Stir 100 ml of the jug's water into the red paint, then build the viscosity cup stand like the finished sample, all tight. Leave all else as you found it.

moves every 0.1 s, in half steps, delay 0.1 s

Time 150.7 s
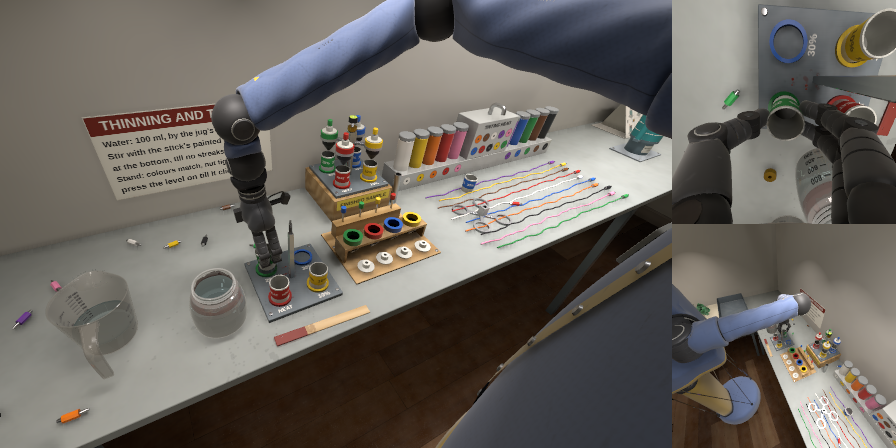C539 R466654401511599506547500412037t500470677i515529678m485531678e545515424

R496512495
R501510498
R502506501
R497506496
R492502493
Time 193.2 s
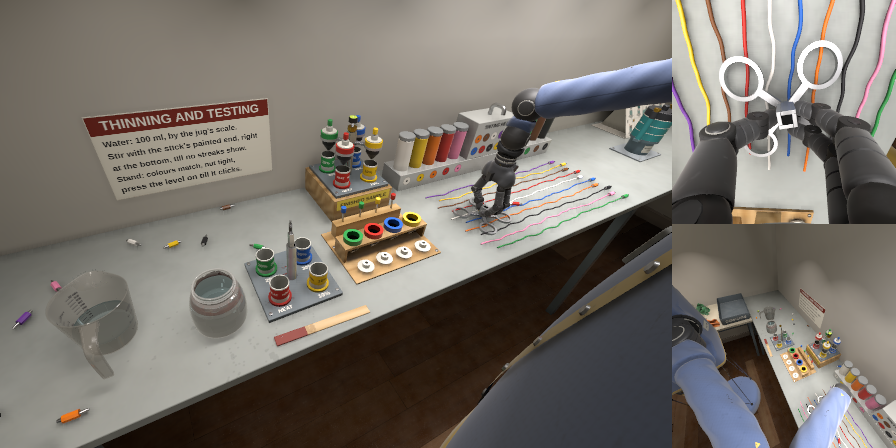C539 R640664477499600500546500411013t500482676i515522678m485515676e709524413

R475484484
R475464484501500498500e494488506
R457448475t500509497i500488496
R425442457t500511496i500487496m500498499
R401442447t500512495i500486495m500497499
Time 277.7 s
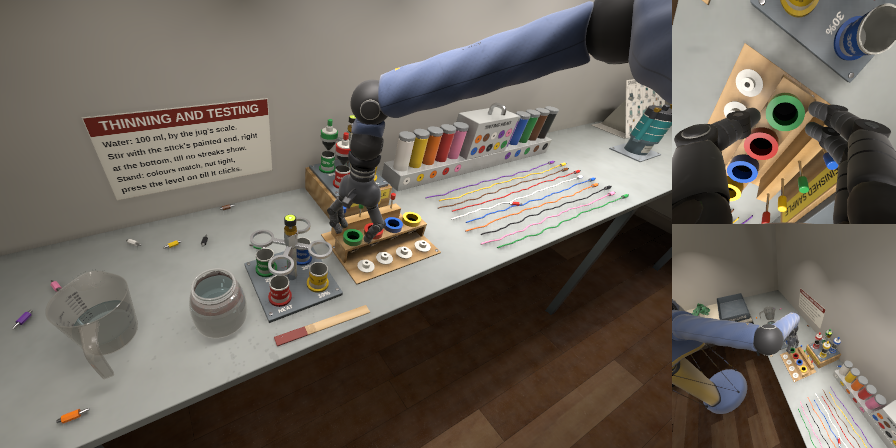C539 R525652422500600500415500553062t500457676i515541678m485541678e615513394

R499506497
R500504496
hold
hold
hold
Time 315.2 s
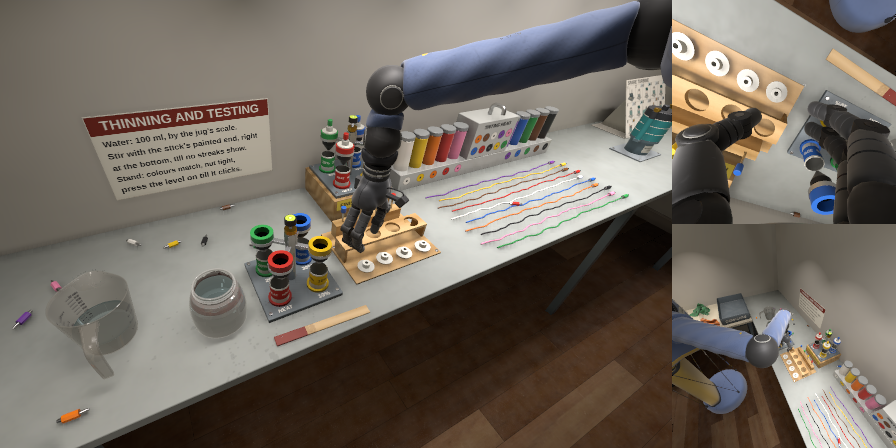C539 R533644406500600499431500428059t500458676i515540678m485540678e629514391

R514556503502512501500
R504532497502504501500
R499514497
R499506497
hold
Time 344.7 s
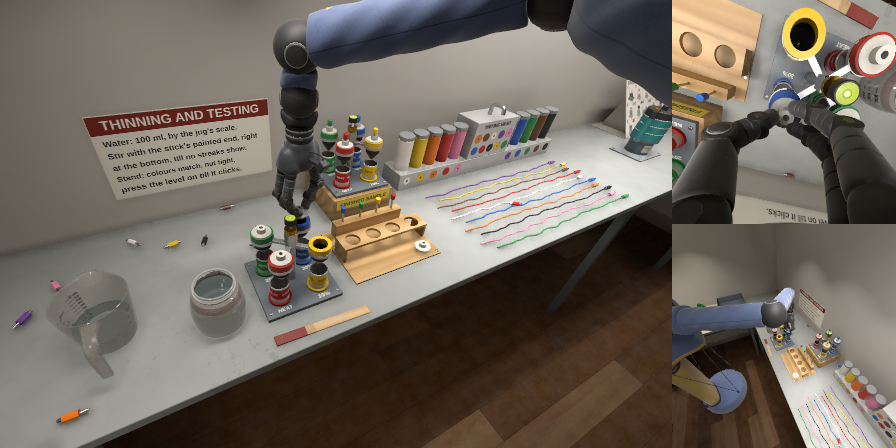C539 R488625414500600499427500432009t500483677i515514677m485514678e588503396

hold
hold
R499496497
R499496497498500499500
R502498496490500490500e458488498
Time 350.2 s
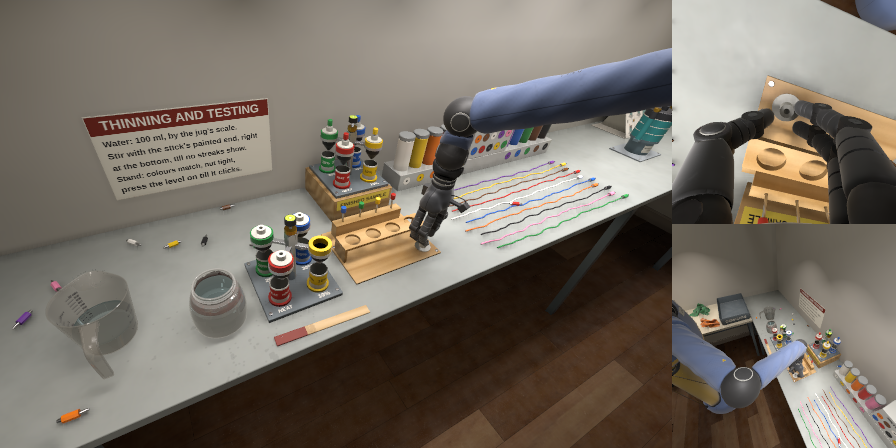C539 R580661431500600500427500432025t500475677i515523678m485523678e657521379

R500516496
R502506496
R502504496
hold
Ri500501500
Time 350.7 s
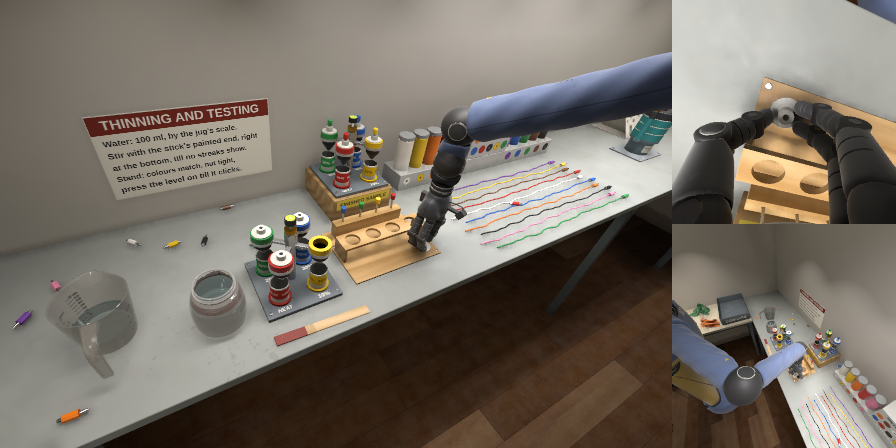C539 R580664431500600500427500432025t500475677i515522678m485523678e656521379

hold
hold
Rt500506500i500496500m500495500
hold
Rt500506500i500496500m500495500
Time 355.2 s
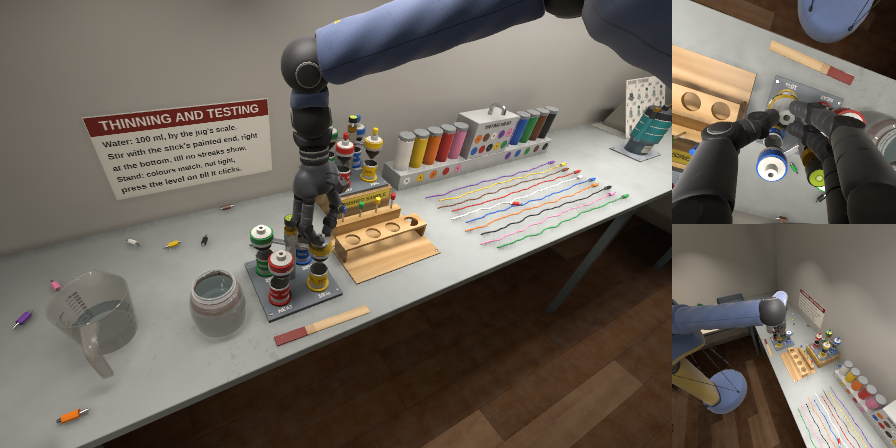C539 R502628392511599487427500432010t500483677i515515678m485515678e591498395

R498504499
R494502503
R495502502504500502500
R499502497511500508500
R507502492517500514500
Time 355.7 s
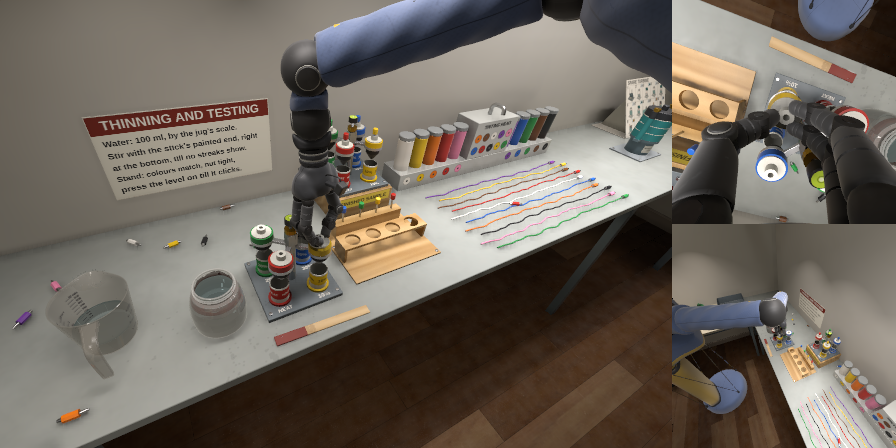C539 R501629393509599491427500432009t500483677i515515678m485514678e592499395

R509504487518500517500
R508504489513500514500e550524500
Re527522501
hold
R496500498
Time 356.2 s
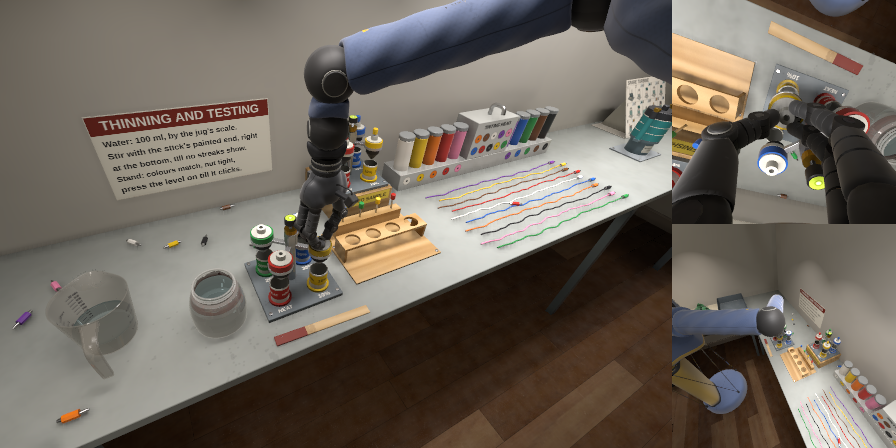C539 R503630392500600500427500432009t500484676i515515678m485515678e601501395

hold
hold
Rt500507498i500495498m500494498
hold
hold
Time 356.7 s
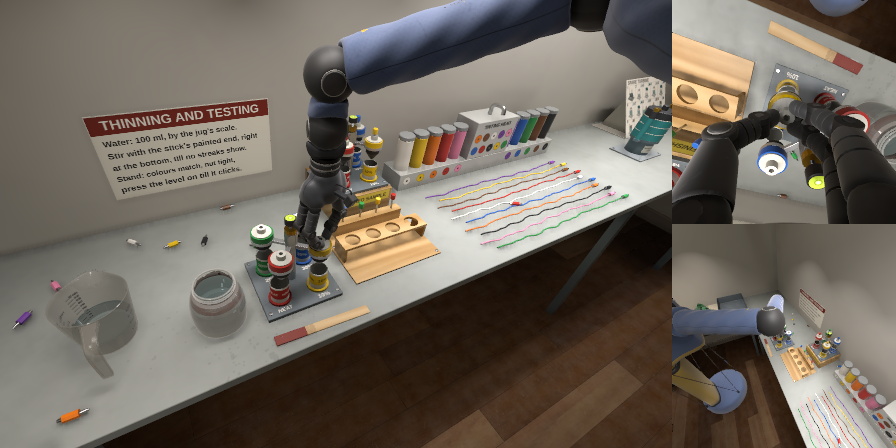C539 R502630392500600500427500432009t500484676i515515678m485515678e601501395

Rt500505498i500496498m500495498
R499498497t500502499i500498499m500498499
Rt500499500i500501500m500501500
R501494498t500498500i500502500m500502500
R502478501t500497500i500503500m500503500
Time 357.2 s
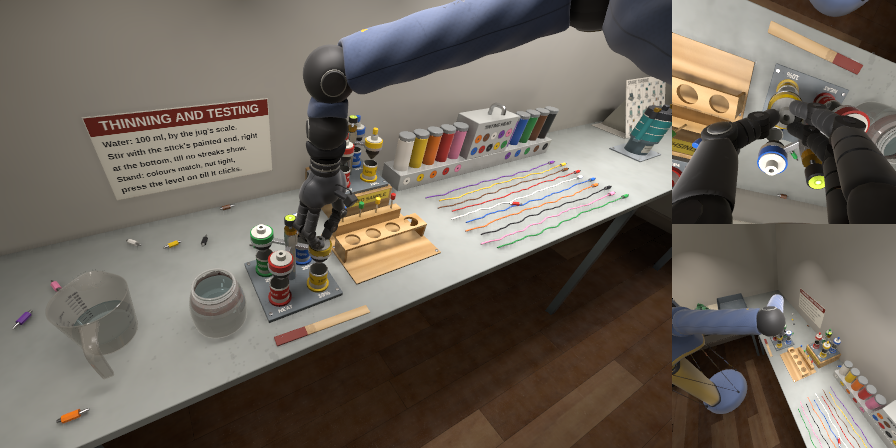C539 R502630392500600500427500432012t500482677i515516678m485516678e601501395

R506460510502494501500t500496500i500504500m500504500
R523462546502474501500t500494500i500506500m500507500
R541476584500454500500m500505500e538490493
R552494605499444497500e540494494
R551506607501442498500e530500496
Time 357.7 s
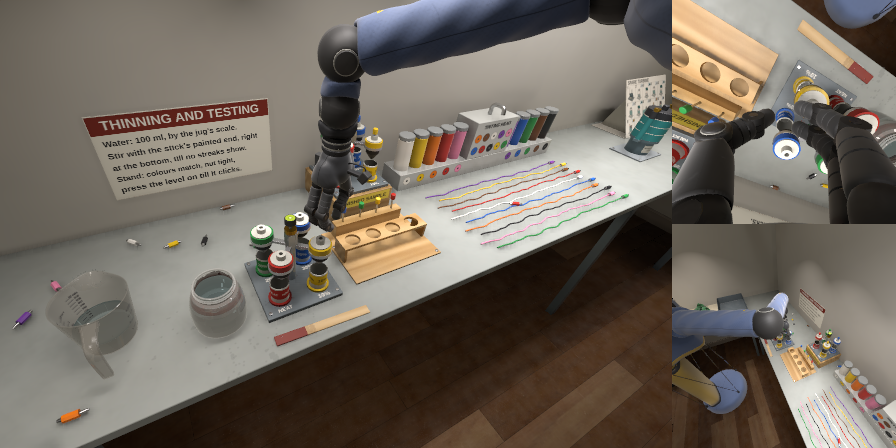C539 R510624408500600500449499414024t500476677i515523678m485523678e609498394

R550514606501442498500e517504498
R548512605503442499500e510502499
R550510606503442499500e507502499
R550512604503442499500e502510501
R548518596503446499500e500532504
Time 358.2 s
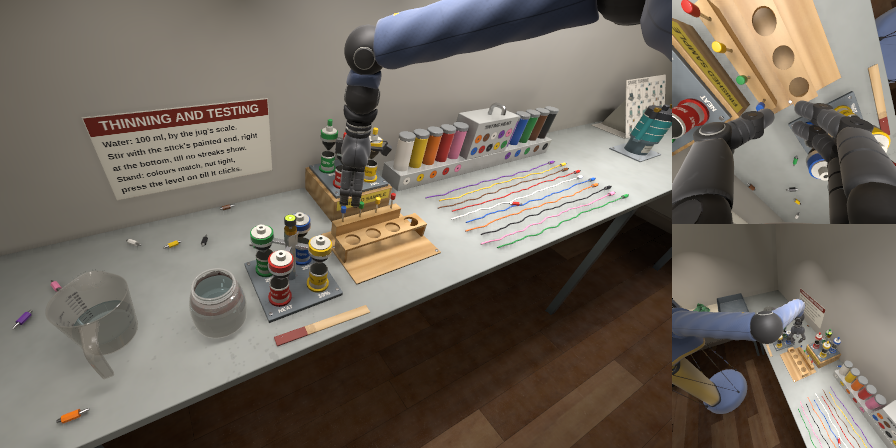C539 R523628437500600499500499400025t500475677i515523678m485523678e613498393

R540522581503454499500
R524524549503472499500
R508522515
R500516496
R499508493
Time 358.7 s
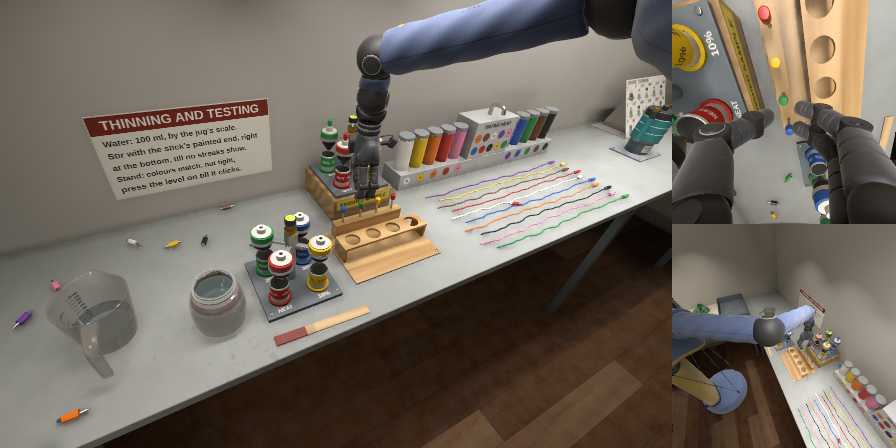C539 R529635449500600500522500403025t500475677i515523678m485523678e612503394

hold
hold
R499498497
hold
R499498497i500501500
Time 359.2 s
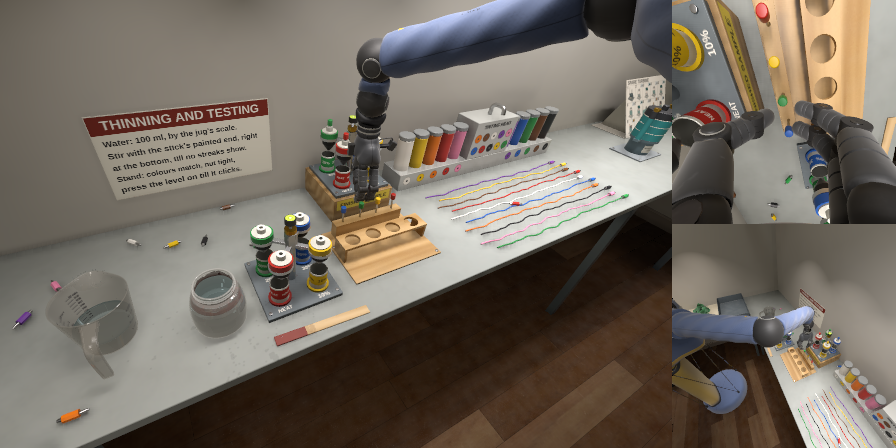C539 R529635449500600500522500402025t500475677i515523678m485523678e612504394

R503508499t500503499i500498500m500498500
R504522500t500502500m500499500
R504536500t500503499i500499500m500499500e491532504
R503540499t500499500i500501500e495546504
R504532497t500499500i500500501
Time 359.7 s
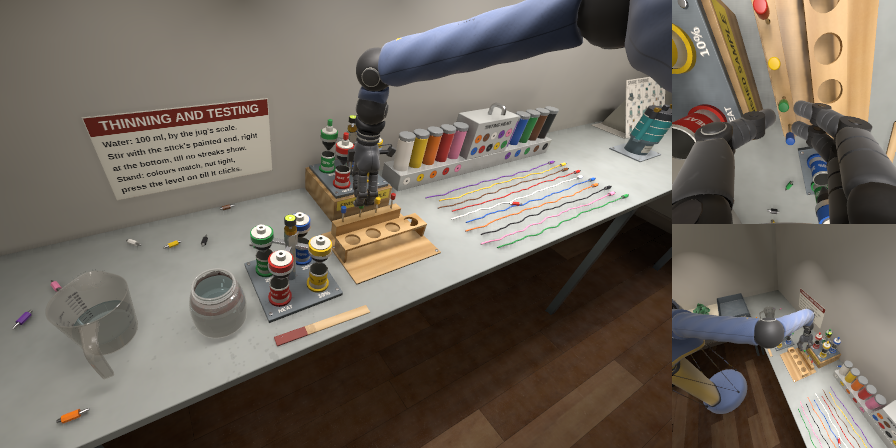C539 R529643449500600500522500402021t500478676i515522678m485522678e611509395

R502516496
R500506496i500499500
R500504496
R499502497
hold
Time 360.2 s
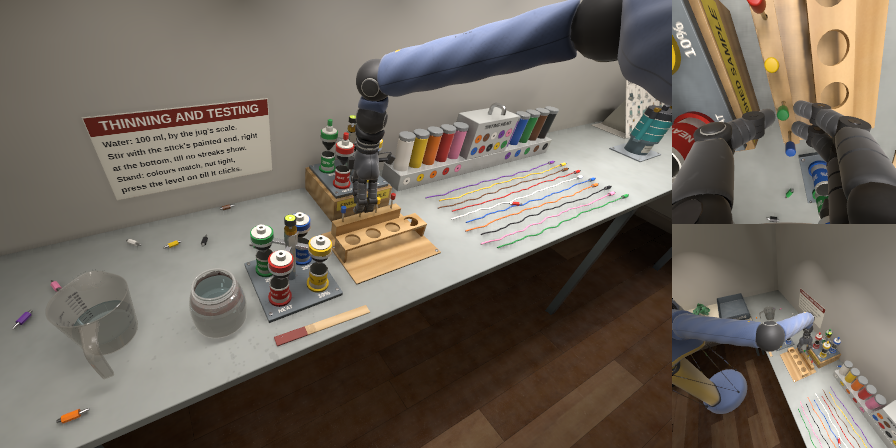C539 R530646449500600500522500402022t500477676i515521678m485522678e611512395

hold
hold
Rt500503500i500496500m500496500
Rt500504500i500495500
Rm500496500
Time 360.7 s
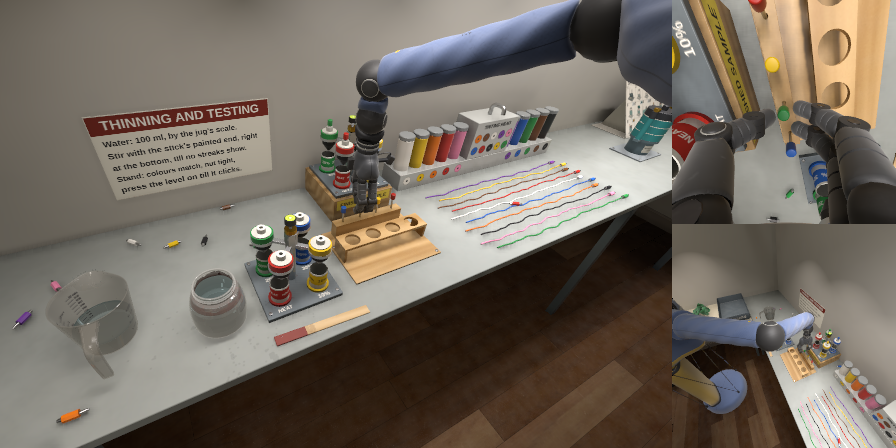C539 R530646449500600500522500402017t500479676i515519678m485519678e611512395

Rt500504500i500495500m500496500
Rt500504500i500495500m500496500
Rt500504500i500495500m500496500
Rt500499500i500500499m500496500
Ri500500499m500496500
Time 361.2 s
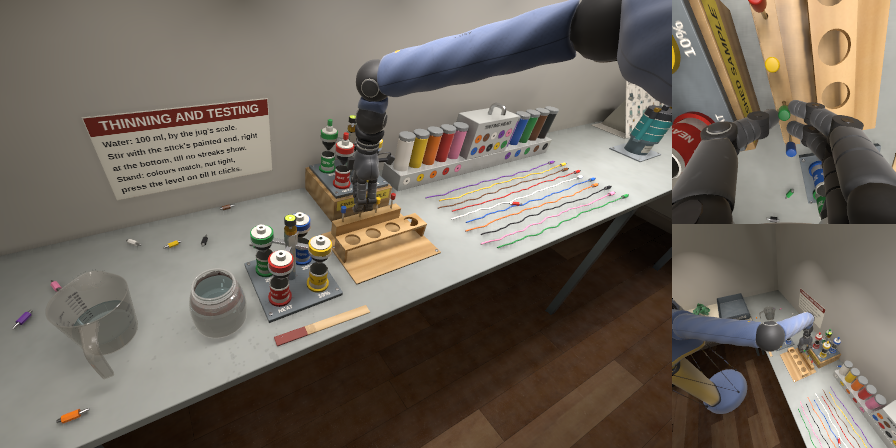C539 R530646449500600500522500402009t500482677i515515679m485514678e611511395

Rm500495500
Rm500495500
Rm500495500
Rt500505499i500497499m500498499
Rt500510496i500493497m500495497
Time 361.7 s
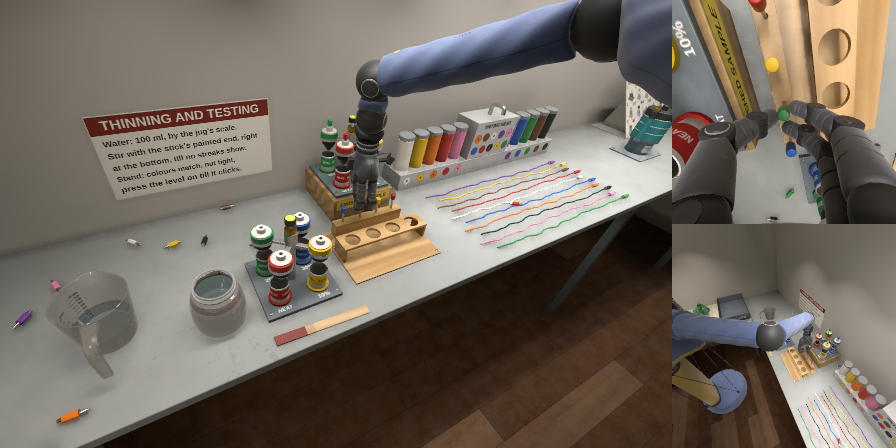C539 R530646449500600500522500402007t500482676i515515678m485507678e611512395

Rt500514495i500489496m500493496
R500492496t500511496
R500472496i500488496
R500448496
R494416490i500487496m500498500
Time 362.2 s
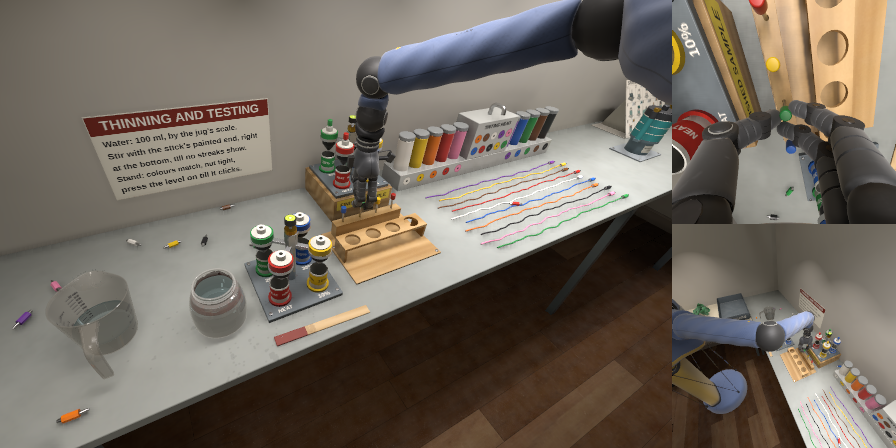C539 R530641449500600500522500402000t500486675i515515678m485501674e613510394

R484394483
R466388470e493454496
R449394459
R434408446498498499500t500510496i500486494m500498499
R423424436
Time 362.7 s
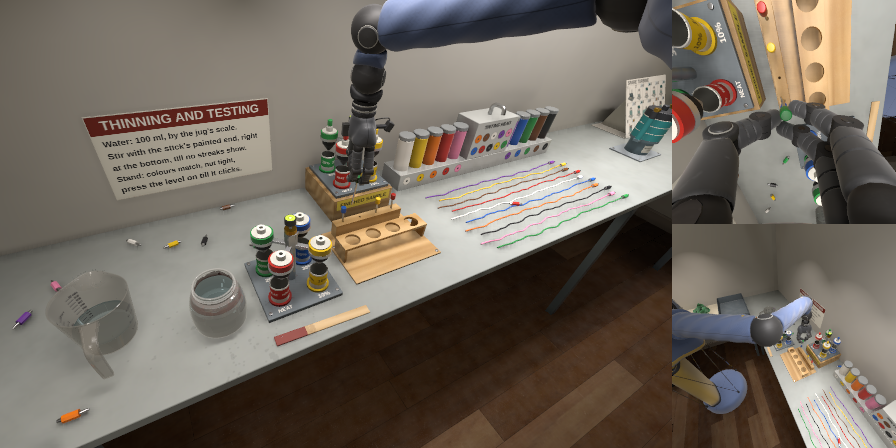C539 R520615441499600501523501403000t500486675i515515678m485500675e612498393

R415444429e442462503
R409458424e429450500
R408460423e428458500
R410458422e429476500
R409460424e428482500
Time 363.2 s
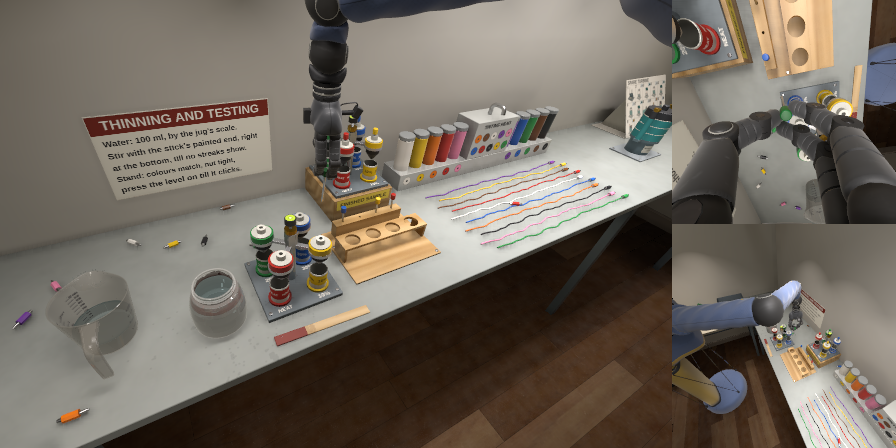C539 R496603422500600500523500403000t500486675i515515678m485500674e596488393

R408470421e426486499
R405482419e413472492
R404496421e406468488
R409500424e411482488
R421504432
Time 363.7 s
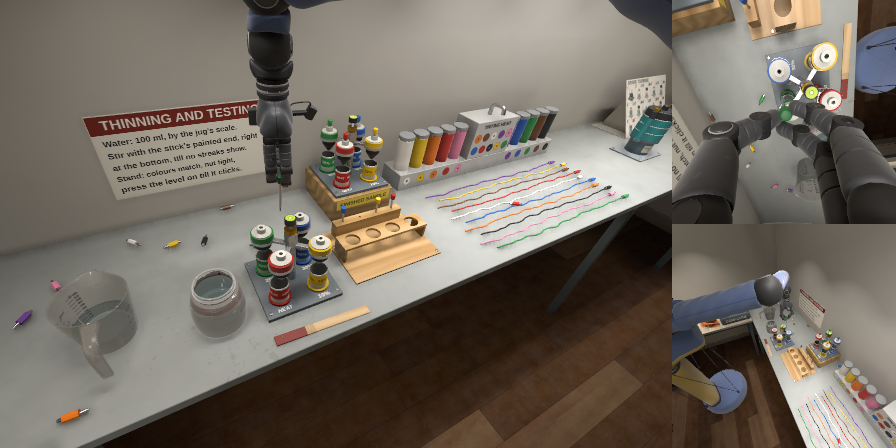C539 R471600403500600500523500403000t500486675i515515678m485500674e573480391

R451512456
R479518480
R497514494
R499506497
hold
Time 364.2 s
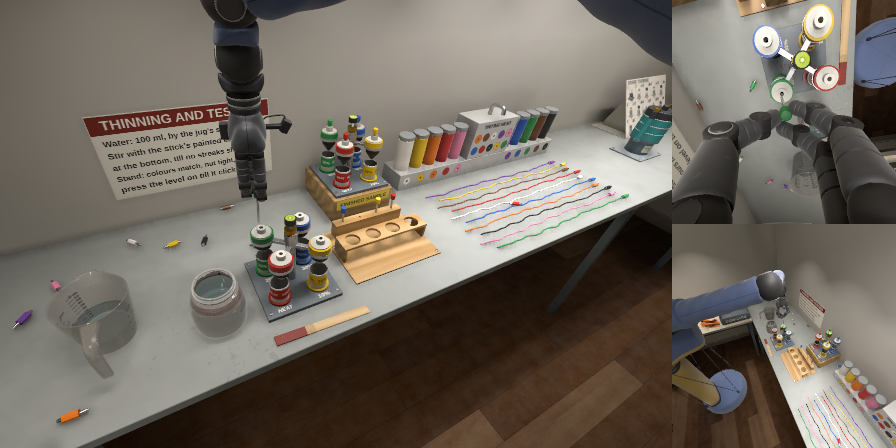C539 R464604397500600500523500403000t500486675i515515678m485500674e567483390

hold
Ri500485494
hold
R502498496
hold
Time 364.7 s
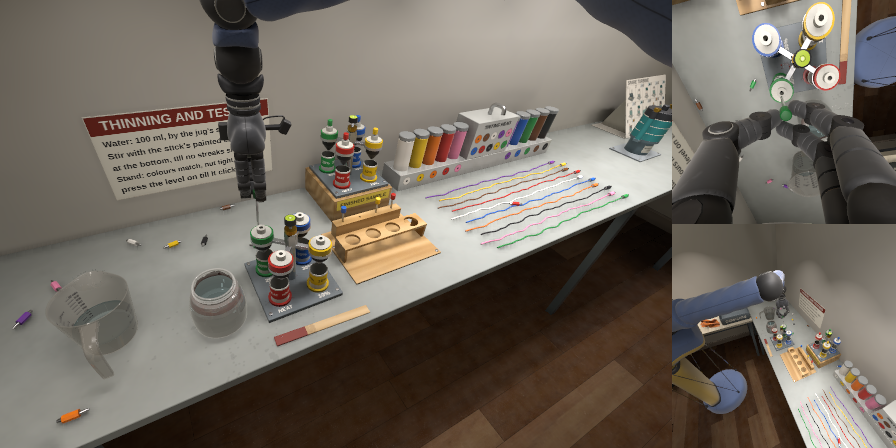C539 R464604397500600500523500403000t500486675i515515678m485500674e567483390

R502498496
R502498496
hold
hold
hold
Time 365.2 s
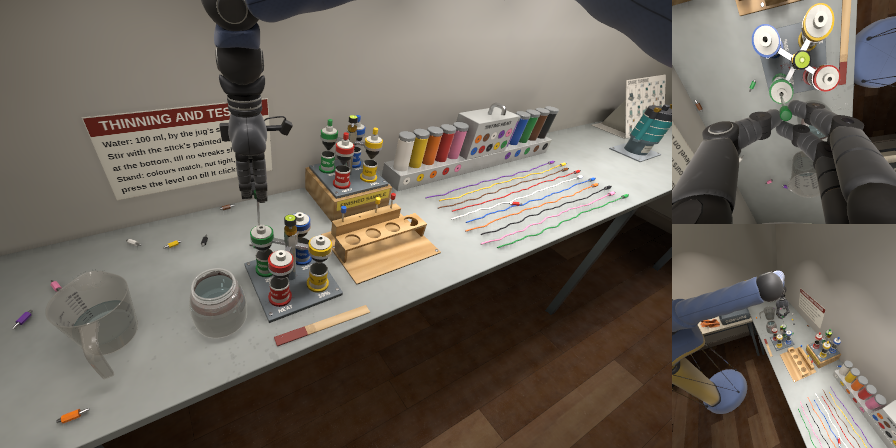C539 R465604397500600500523500403000t500486675i515515678m485500674e567483391

R500498504494500494500
R501502512487500491500
R500502509490500493500
R499502502t500509497i500484493
R499500497
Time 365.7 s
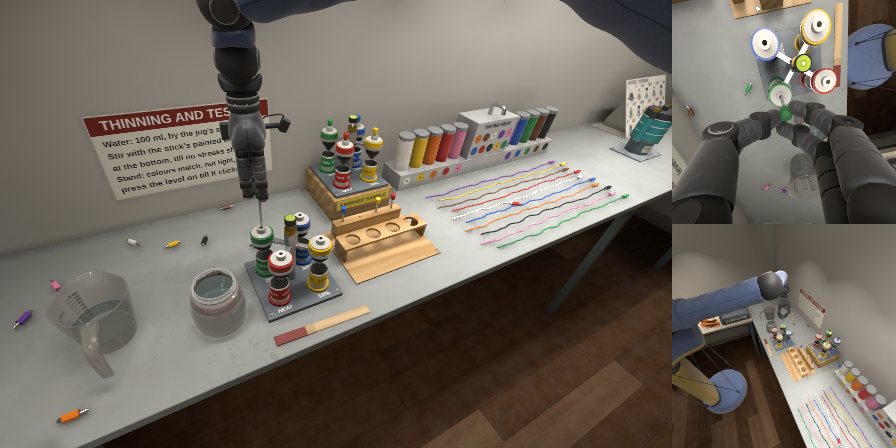C539 R465606399505600493523493403000t500486676i515515678m485500674e563484390

R502502496500500500500
R502504496
R499506497
hold
hold
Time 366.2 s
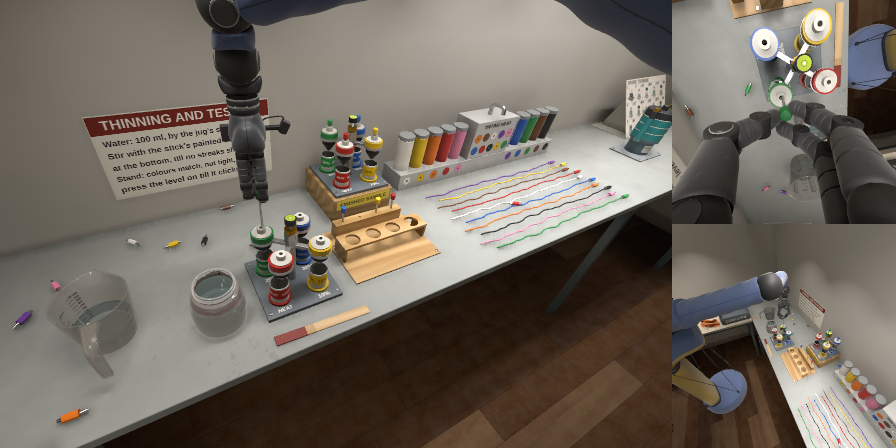C539 R465606399505600493523492403000t500486676i515514678m485500674e562485390

R502504496
hold
hold
R500500496
R498494495
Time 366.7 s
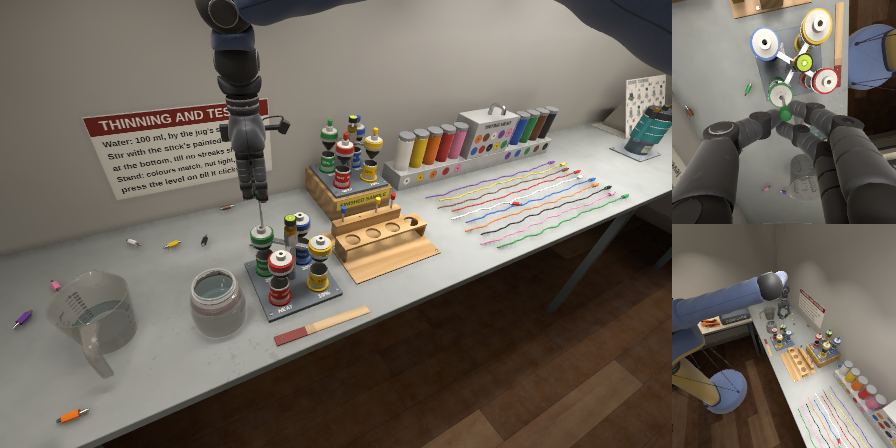C539 R465606399505600493523492403000t500486676i515514678m485500674e562485390

R496490495
R496488495
R498488495
hold
hold
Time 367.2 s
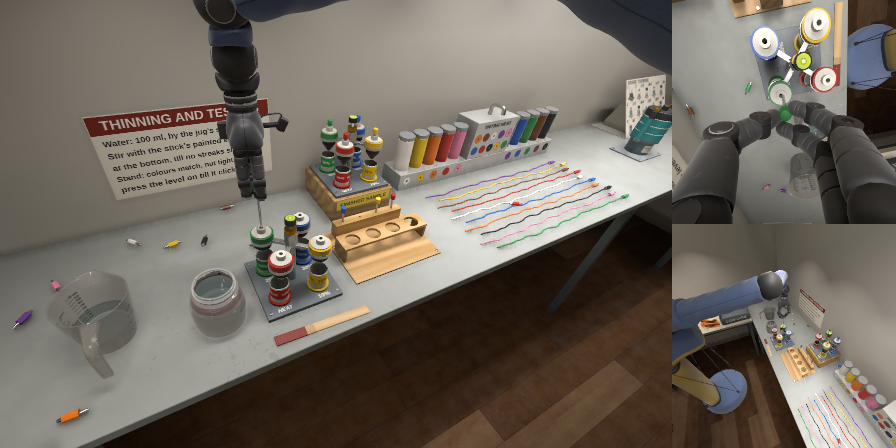C539 R464605399505600493523492403000t500485676i515514678m485500674e562484390

hold
hold
hold
R499496497
R497496496
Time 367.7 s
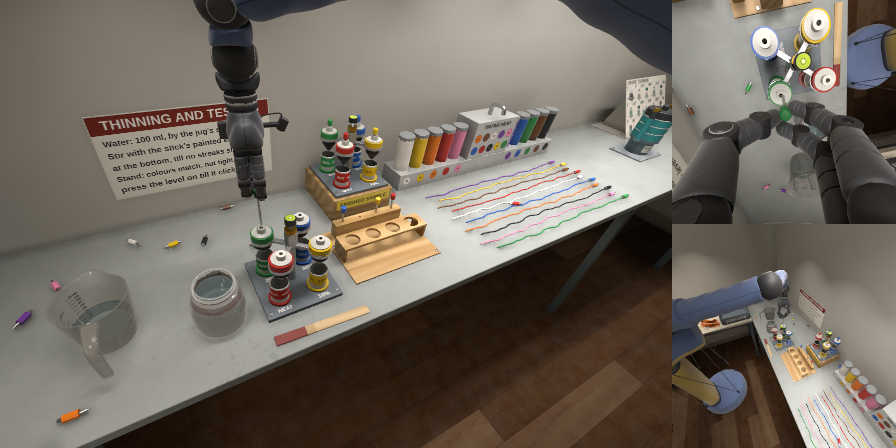C539 R464605399505600493523492403000t500485676i515514678m485500674e562484390

hold
hold
hold
R501496498503500504500
R503496499505500507500
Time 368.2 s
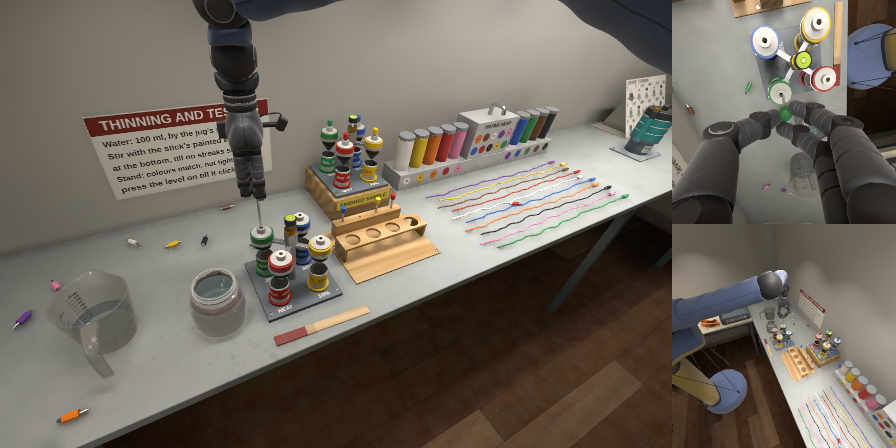C539 R464605399504600494523493403000t500485676i515514678m485500674e563484390

R504496497
R502498496
R500504496
R499506497
R499506497e496504500
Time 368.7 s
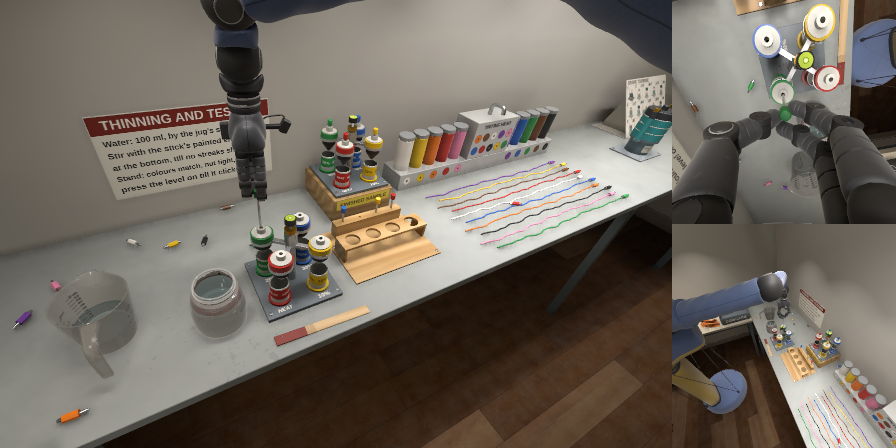C539 R464606399502600495523495403000t500485676i515514678m485500674e565485391

R500506496
hold
hold
hold
Rt500518492i500478490m500492496
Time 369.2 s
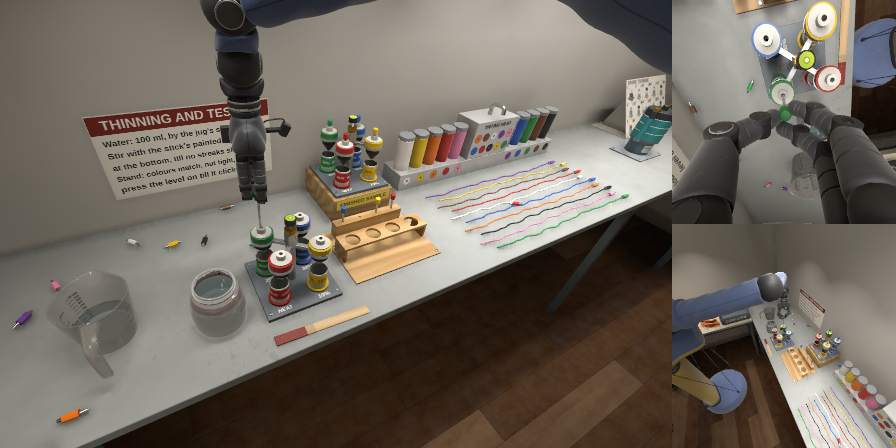C539 R464607399501600495523495403000t500485676i515514678m485500674e565485391

Rt500528485i500470485m500484491
Rt500529484i500469484
Rt500529484i500468483m500486492
R499502497
R499508497
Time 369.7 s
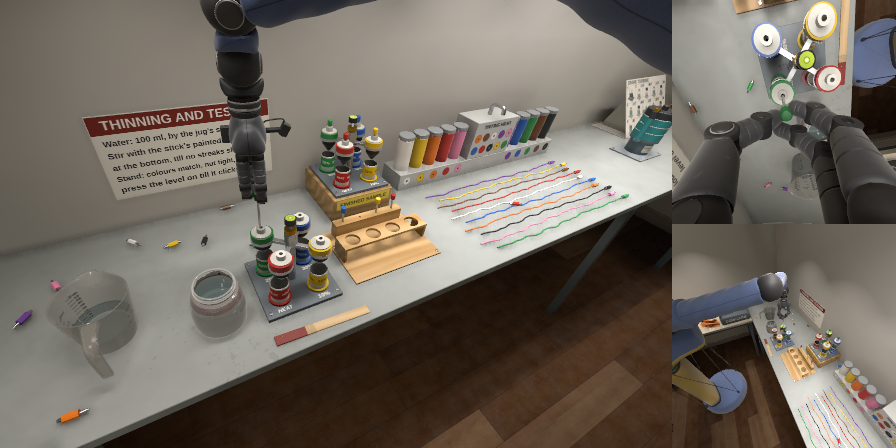C539 R464607399501600495523495403000t500487675i515514678m485496673e565485391

R500512496t500524488i500471486m500490495
R502514496t500518492i500475489m500494497
R502512496t500513495i500479491m500498499
R500510496t500510496i500481492m500500499
R500510496t500514494i500478490m500497498
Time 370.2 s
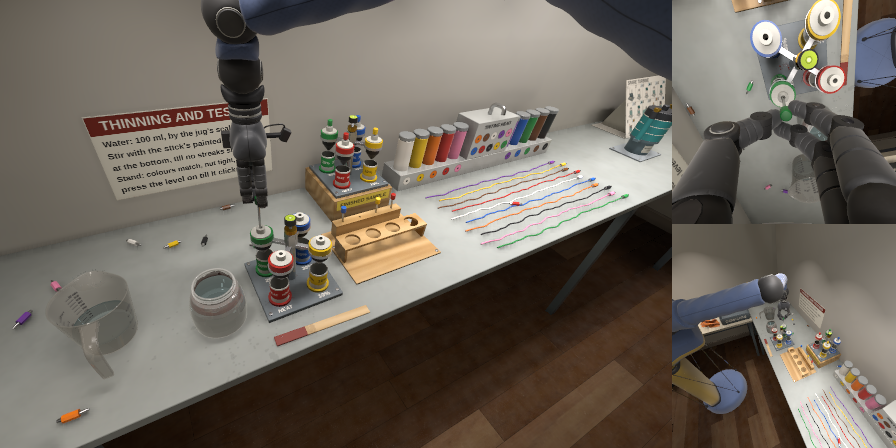C539 R464610399501600496523495403000t500486676i515515678m485497674e564487391

Rt500518492i500476489m500494497
Rt500521490i500473487m500491495
Rt500524488i500471486m500489494
R502508496t500528485i500467483m500486492
R502514496
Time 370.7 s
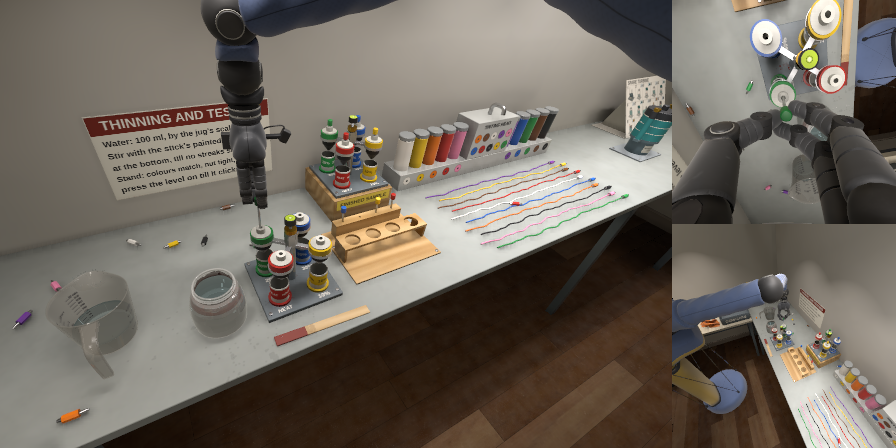C539 R464611399502600496523495403000t500487675i515514678m485496673e564487391

R500518496
R500522496
R500522496
R502524496
R502522496
